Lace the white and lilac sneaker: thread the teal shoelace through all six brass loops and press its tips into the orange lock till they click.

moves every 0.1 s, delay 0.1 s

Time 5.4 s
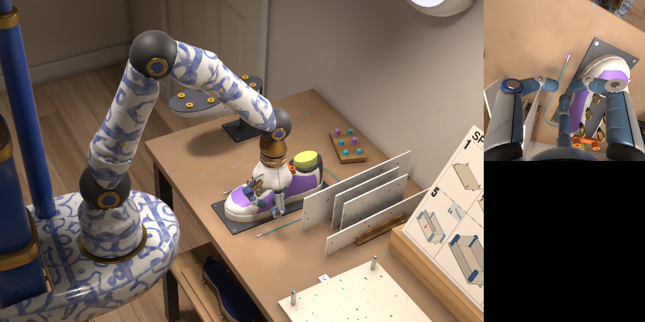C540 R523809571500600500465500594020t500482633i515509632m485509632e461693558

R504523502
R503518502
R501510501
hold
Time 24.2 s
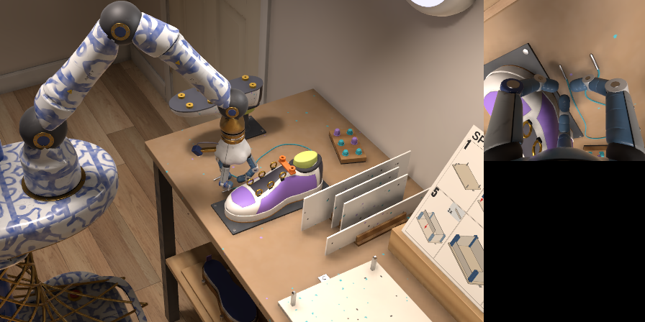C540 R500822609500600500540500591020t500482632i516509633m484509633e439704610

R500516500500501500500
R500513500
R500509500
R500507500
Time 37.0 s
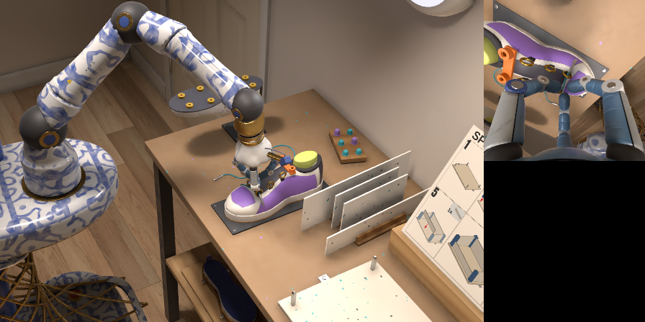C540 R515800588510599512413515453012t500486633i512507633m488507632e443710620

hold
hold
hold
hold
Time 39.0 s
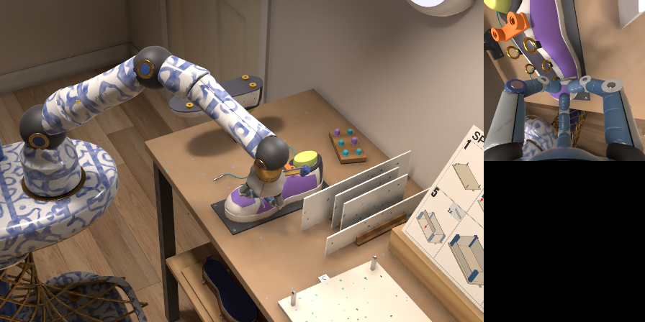C540 R519806580496588547470544415012t500486633i512507633m488507632e457724595

R501518501
R500517501501499499500
R500514503
R500511504
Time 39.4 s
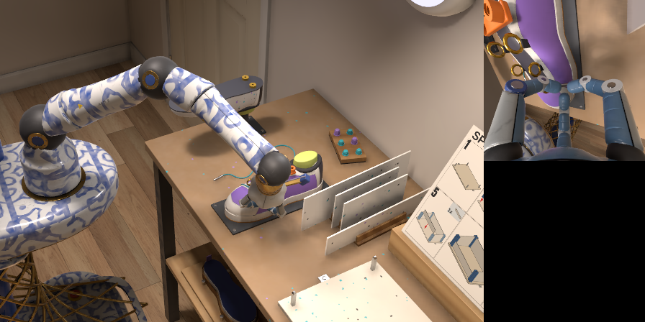C540 R519813581496586550476548416012t500486633i512507633m488507632e459728592

R500508504
R500506502
R500504501
hold
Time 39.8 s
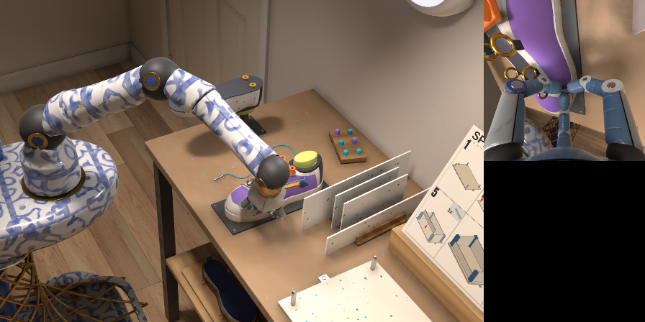C540 R520816582496586550476548416011t500487631i512507633m488507632e460729592

Rt500499502
Rm500500501
Rt500500502i498499500m502499501
Rt500503502i496498500m504498501
Rt500503501
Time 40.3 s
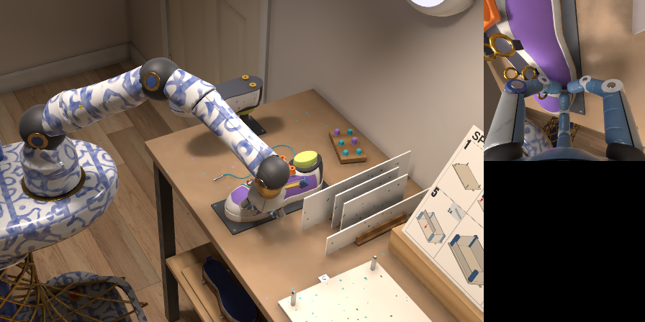C540 R520816582496586550476548416011t500487631i512507633m488507632e460729592

Rt500503501i496498500m504497500
Rt500503501i500500499m499500500
Rt500500501i497499498m502498499
Rt500502498i493497495m505496496
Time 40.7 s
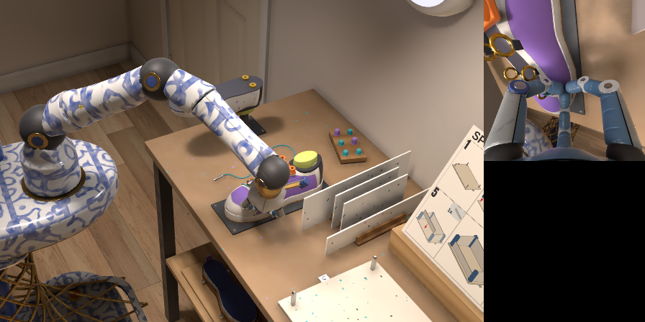C540 R520816582496586550476548416006t500490632i510506634m491506633e460729592

Rt500504497i490495493m509494494
Ri490494492m509494493
hold
Ri490495493m508495495
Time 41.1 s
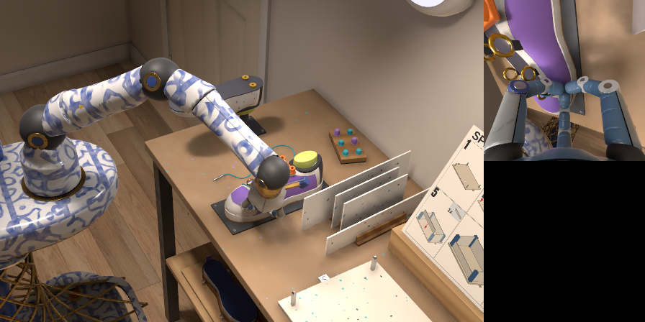C540 R520816582496586550476548416005t500490631i509505633m491506632e460729592

hold
hold
R500499500494500498500
R501496498487501496500
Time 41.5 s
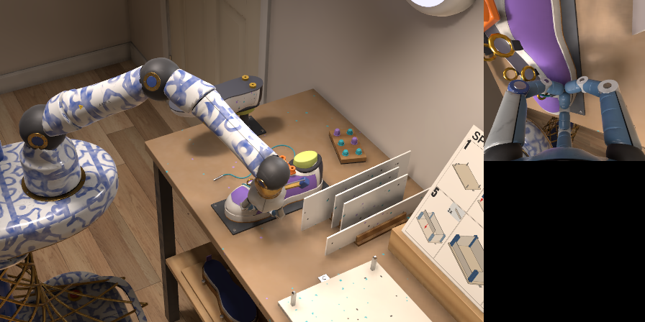C540 R520816582496586550476548416004t500490631i509504633m491506632e460729592

R500490497481504496500
R498486494478507497500i491497492
R495482493477512499500
R491480492478518502500t500505497e485484542
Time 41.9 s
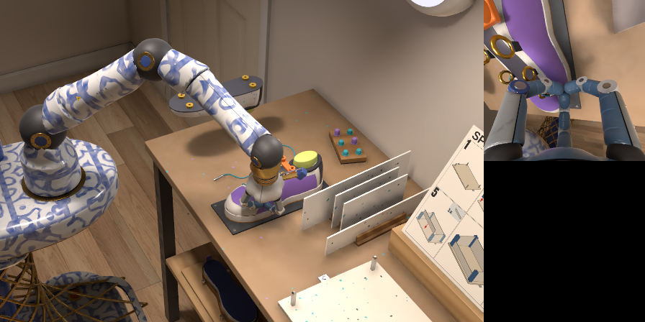C540 R520813580503596529473529408004t500490631i509504633m491505632e455721602

R487476490479525505500
R485474487479529506500
R485472481481529505500
R486471475483526503500
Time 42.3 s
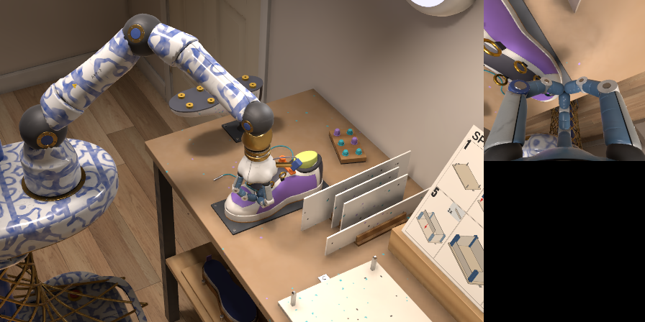C540 R515804574503600498444500417004t500490631i509504633m491505632e449716618

R487470466485522502500
R488469458487519501500
R489468450488516500500
R489467447489514500500
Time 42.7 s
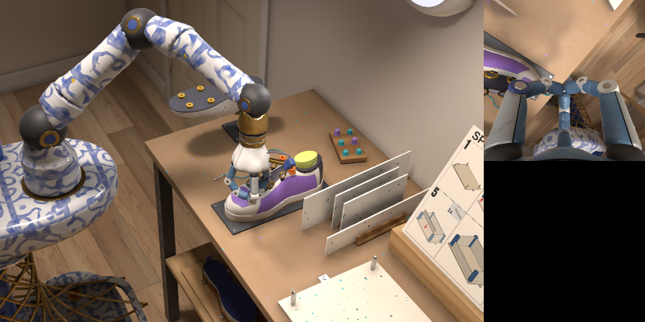C540 R510792560497597477420484442004t500490631i509504633m491505632e448716622

R490467446490513499500
R490468447490512498500
R490469449491511498500
R490472453492509498500
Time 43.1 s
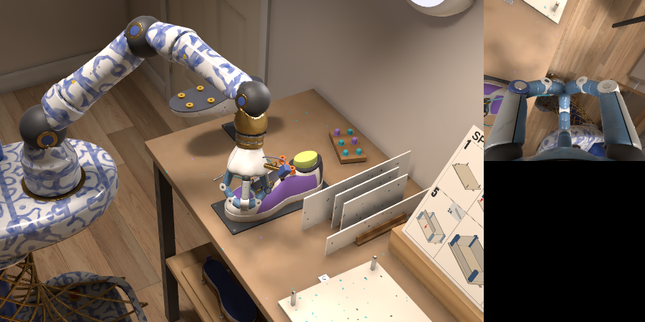C540 R506778537493593465410479461004t500490631i509504633m491505632e451717615

R492476460494507499500
R494480468496504499500
R495485477497502499500
R496490484
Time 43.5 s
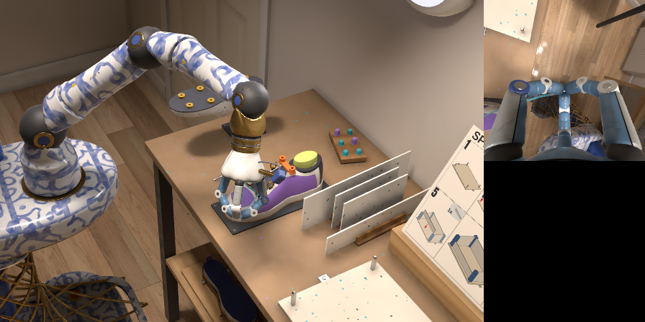C540 R503767520491590458406478472004t500490631i509504633m491505632e453718605

R498494492
hold
hold
Rt500505496i490498492m508495495
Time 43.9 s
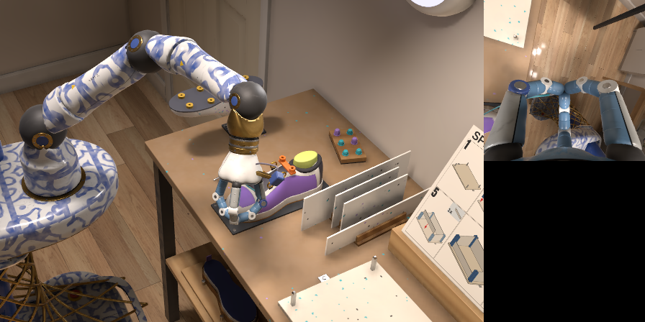C540 R502765515491590457406478473004t500490631i509504633m491505632e453718602

hold
hold
Rt500505497i492496493m509495494
hold
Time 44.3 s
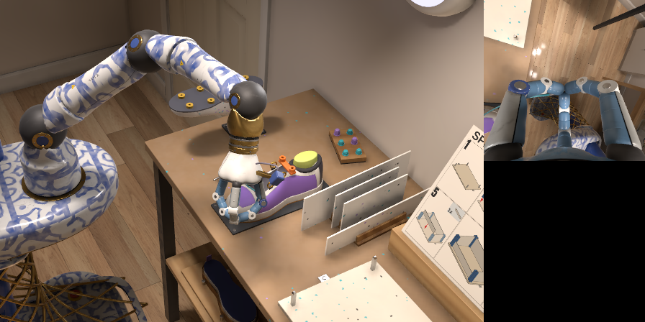C540 R502765516491590457406478473004t500490631i508504633m491505632e453718602

hold
R500500500
hold
hold
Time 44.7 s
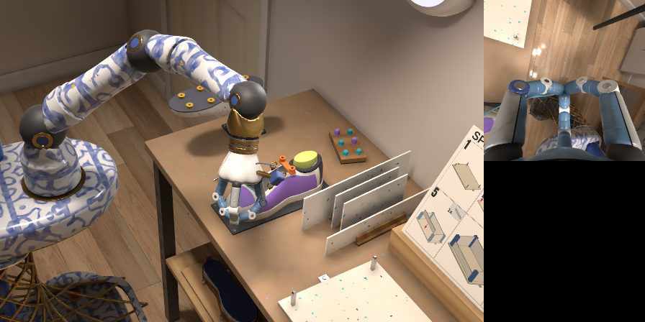C540 R502765516491590457406478473004t500490631i509504633m491505632e453718602

hold
hold
hold
hold
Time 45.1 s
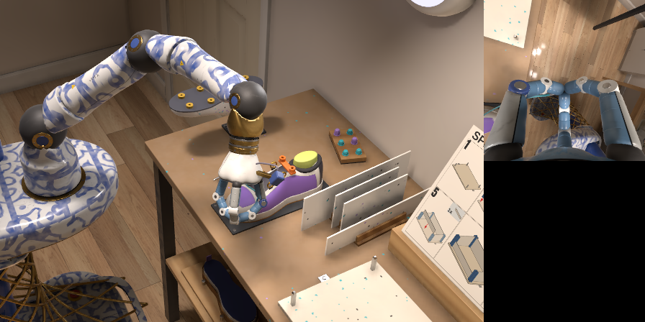C540 R502765516491590457406478473004t500490631i509504633m491505632e453718602

hold
hold
hold
hold
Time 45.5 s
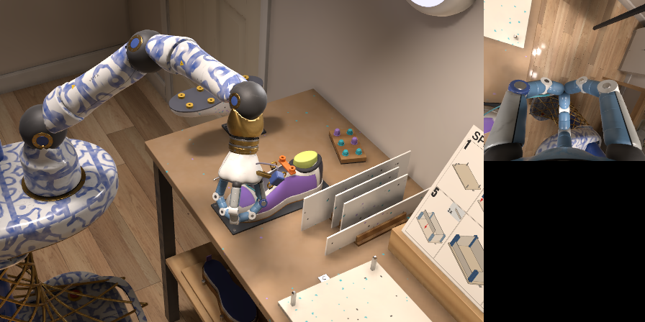C540 R502765516491590457406478473004t500490631i509504633m491505632e453718602

hold
hold
R502506509504490504500
R505514520507480508500
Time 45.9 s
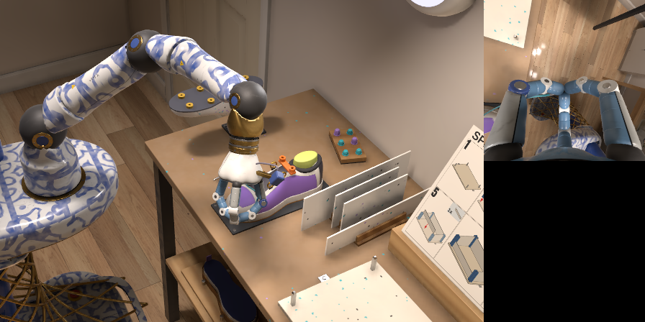C540 R502765516491590457406478473004t500490631i509504633m491505632e453718602

R507520529510471511500
R508523534511465512500
R508526537512461512500e492492509
R509527539513459511500e493493507
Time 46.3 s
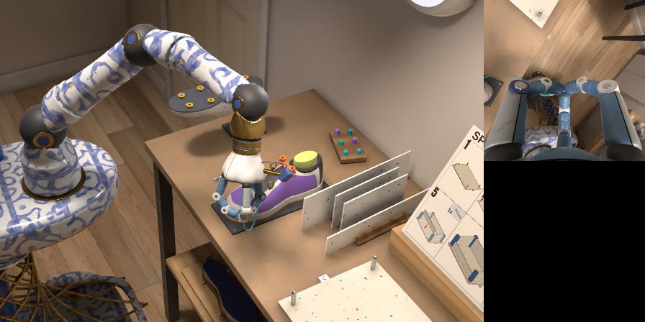C540 R505772527493593465428471437004t500490631i509504633m491505632e450715605

R509527540513457510500
R509528537512458508500
R510532530512463505500
R511537520512468503500
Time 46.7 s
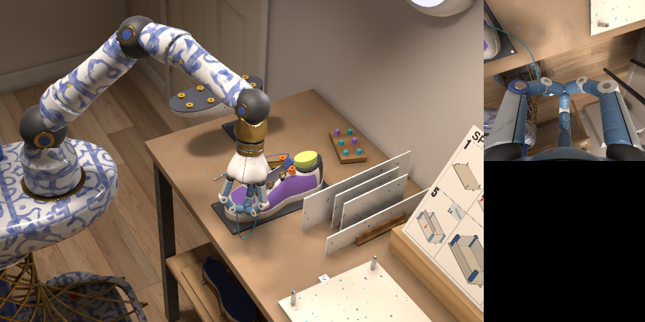C540 R508784543496597478482478404004t500490631i509504633m491505632e447712607

R513544506511477501500
R514549494510486499500
R516551484509494498500
R517548479507498498500
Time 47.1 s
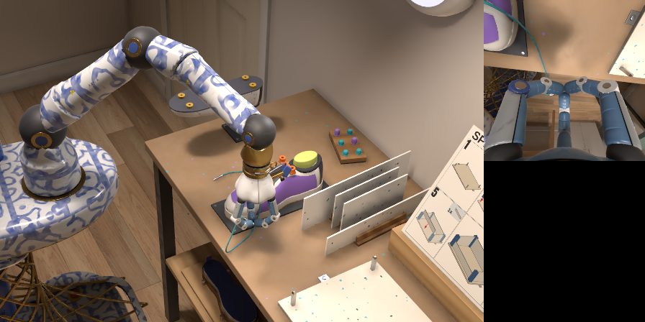C540 R513802548498600492517493402004t500490631i509504633m491505632e452717600

R518543478505500498500
R518536480
R516528482
R515521485
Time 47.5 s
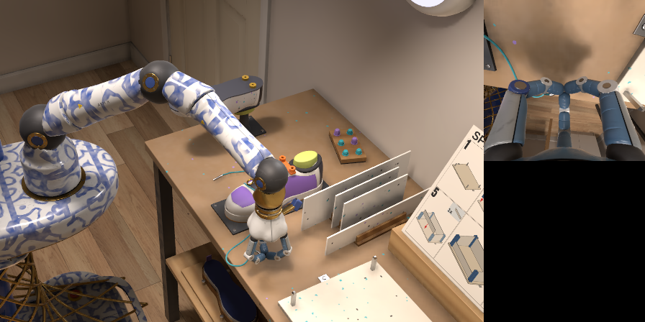C540 R521821540499600500519500402004t500490631i509504633m491505632e461731588

R512513487
R509508490t500504498i493497495m507496496
R505503495t500501499i498499498m502499498
Rt500499500i501500500m499500500
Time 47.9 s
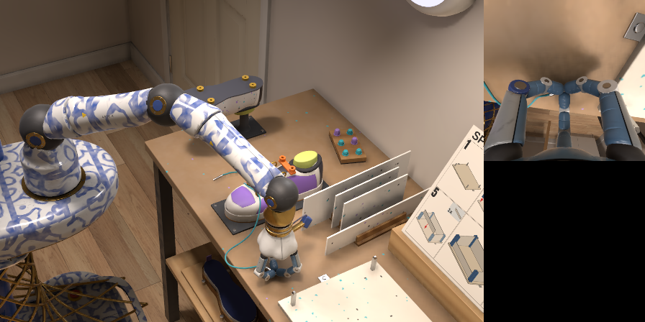C540 R526827535499600500519500402004t500490632i509504633m491505632e464741582

Rt500498500i501501500m499501500
Rt500498500i502502500m498501500
Rt500497500i503502500m498502500
R500500500t500494500i506504500m495503500
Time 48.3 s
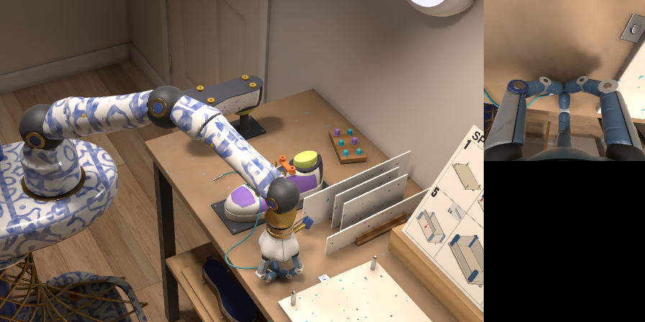C540 R526827535500600500518500402007t500489632i510504633m490506632e464741582

hold
Rt500496501i504503500
Rm498501501
hold
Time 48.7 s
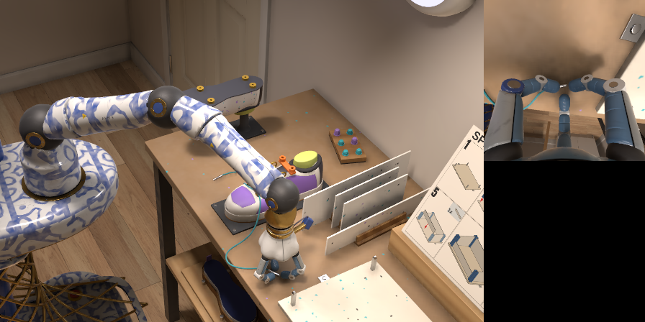C540 R526827535500600500518500402018t500483632i515508633m485509632e464741582

hold
R497487508500491500500
R494473516500481500500
R491460524500473500500
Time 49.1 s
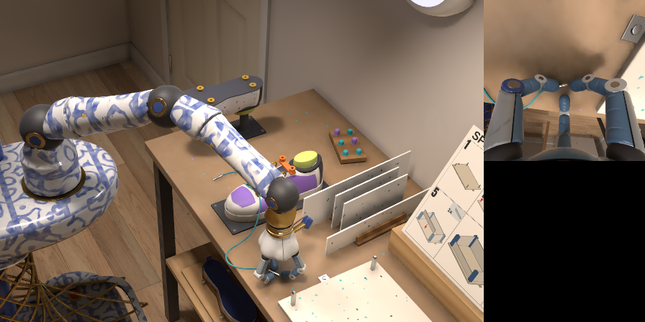C540 R526826536500600500523500403020t500482633i516509633m485509633e463739583

R489455528500468501500
R488455532500463501500e480462522
R488459535500460501500e479465521
R487468536500458501500e478468518
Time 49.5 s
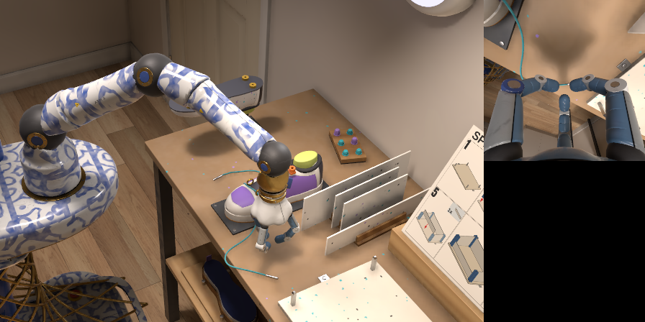C540 R522808547501600500563499422020t500482633i516509633m485509633e456723591

R486479537500457501500
R486489539500455501500
R486496540500454501500
R486499540500454501500
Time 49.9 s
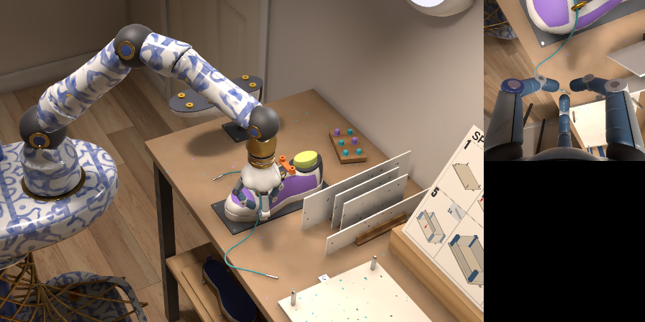C540 R516799562501600500597499474020t500482633i516509633m485509633e446710598

R486500540500454501500
R486500540500454501500
R486500539500454501500
R486500539500454501500
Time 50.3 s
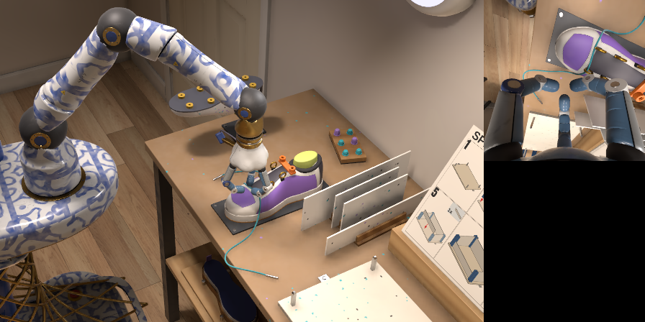C540 R509799579501600500592499540020t500482633i516509633m485509633e437703601

R486501539500454501500
R486505540500455501500
R486510540500455501500
R486517540500454501500
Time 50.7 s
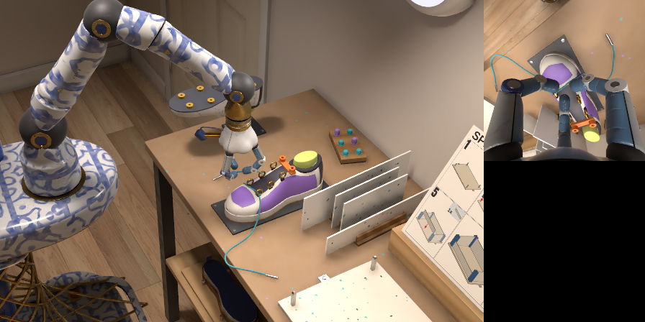C540 R503800595500600500547500588020t500482633i516509633m485509633e431699603

R486523539500454500500
R486528538501456500500
R487529536501459500500
R489527531500464500500
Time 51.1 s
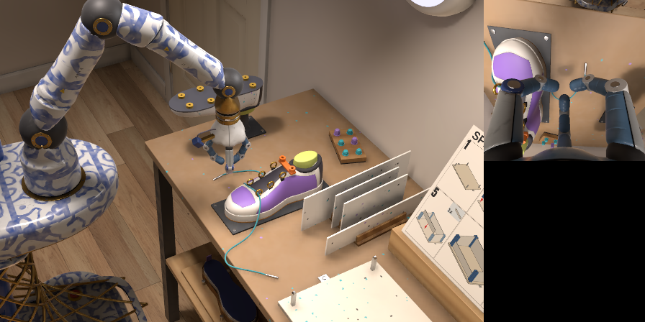C540 R496809612500600500483500599020t500482633i516509633m485509633e430698606

R491521525500471500500
R495512514500484500500
R498504505
hold
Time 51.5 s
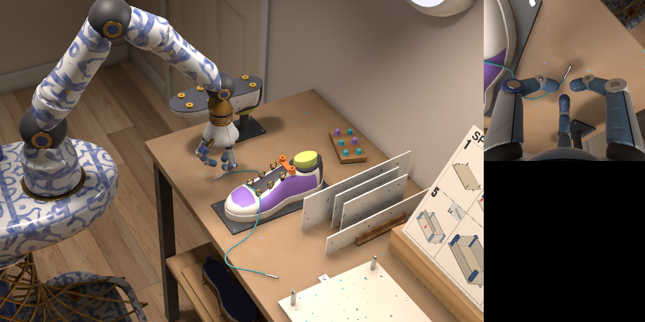C540 R492818622500600500445500583020t500482633i516509633m485509633e433700607

R500499500501500500500
hold
hold
hold
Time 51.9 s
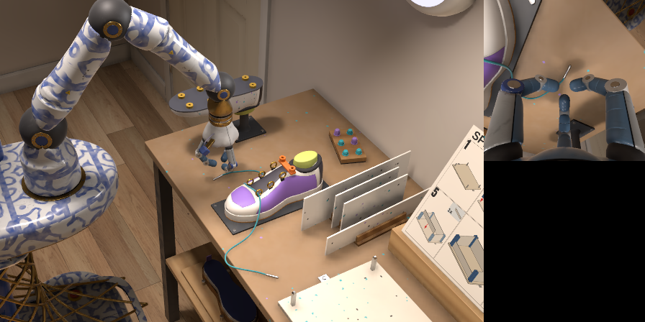C540 R492818622500600500444500583020t500482633i516509633m485509633e433700607

hold
hold
hold
hold
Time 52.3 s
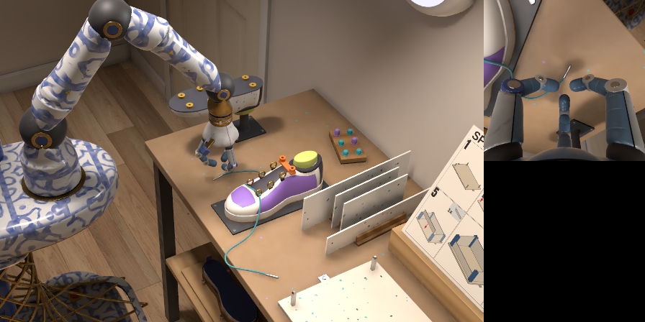C540 R492818622500600500444500583020t500482633i516509633m485509633e433700607

hold
hold
hold
hold
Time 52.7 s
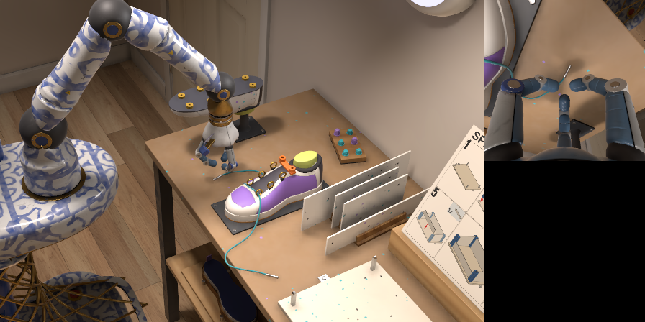C540 R492818622500600500444500583020t500482633i516509633m485509633e433700607

hold
R500508501500501500500
R500516502499502500500
R500520502499502500500
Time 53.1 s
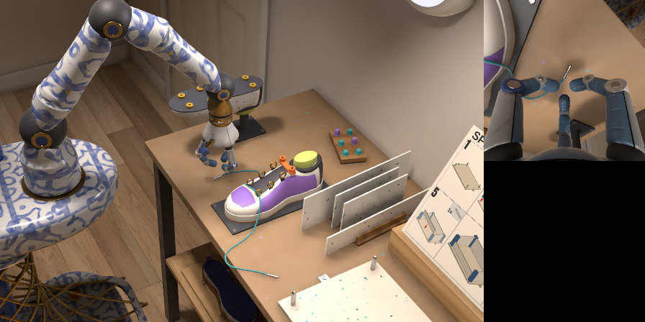C540 R492819622500600501445500583020t500482633i516509633m485509633e434701607

R500519502500502500500
R499516501
R500513501500501500500
R500509500
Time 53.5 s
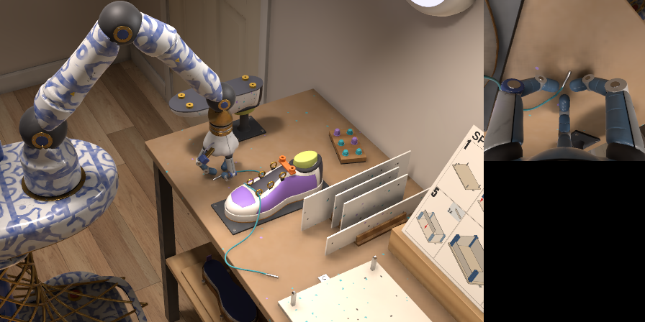C540 R492827623499600500447500585020t500482633i516509633m485509633e439704609

R500506500e502503505
Rt500499500
R500504500
R500504500500500500500i500501501
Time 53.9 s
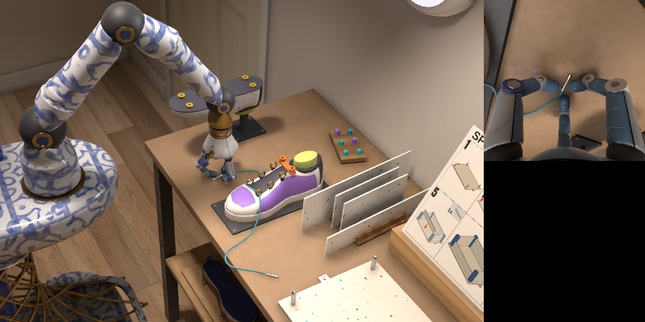C540 R492829623500600500447500585019t500483632i516508632m485509632e440705610

Rt500499501
hold
hold
Rt500499502i500501502m499500502
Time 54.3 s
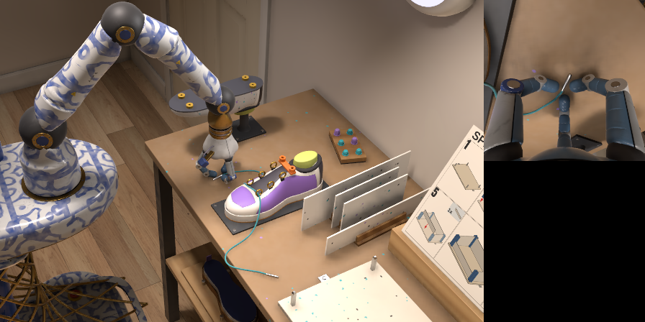C540 R492829623500600500447500585019t500482632i516508632m485509632e439705610

hold
hold
Rt500498502i500502502
Rm498500502
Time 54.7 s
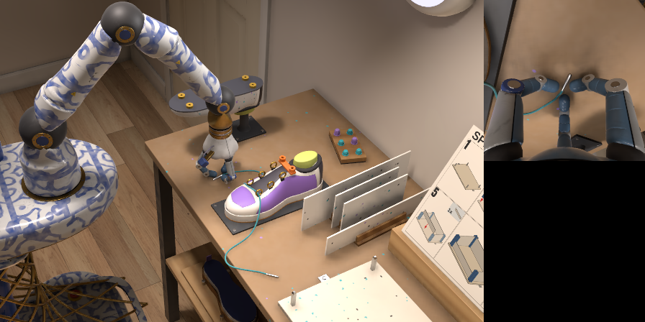C540 R492829623500600500447500585019t500483632i516508632m485509632e439705610

hold
hold
Rm498501502
hold
